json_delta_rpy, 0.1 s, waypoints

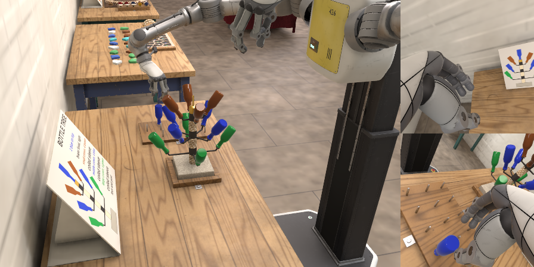R 644 -377 913, 0 0 -100, -50 86 0, 44, tips 14 20 134, 26 81 136, 7 81 135, -11 44 71. L 529 382 1345, 7 -16 -99, -91 -42 0, 39, tips 14 -23 134, 26 -78 136, 7 -78 136, -11 -43 71. Base. Camera 825 1168 1577, -20 -85 -48, -97 22 1

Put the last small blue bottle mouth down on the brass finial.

{"right": {"position": {"x": 0.6, "y": 1.2, "z": -45.7}, "grip": 0.37, "thumb": {"thumb_x": 0.5, "thumb_y": 4.0, "thumb_z": 0.0}, "index": {"index_x": 0.0, "index_y": -5.0, "index_z": 0.0}, "middle": {"middle_x": 0.0, "middle_y": -3.5, "middle_z": 0.0}, "ring": {"ring_x": 0.0, "ring_y": 0.2, "ring_z": -0.3}}, "left": {"position": {"x": -0.1, "y": 0.4, "z": 0.0}, "thumb": {"thumb_x": -0.1, "thumb_y": 0.8, "thumb_z": -0.1}, "index": {"index_x": -0.9, "index_y": -0.8, "index_z": 0.0}, "ring": {"ring_x": 0.0, "ring_y": -0.8, "ring_z": -0.4}}, "base": {"forward": 0.0, "left": 0.1, "turn_left": 0.0}}
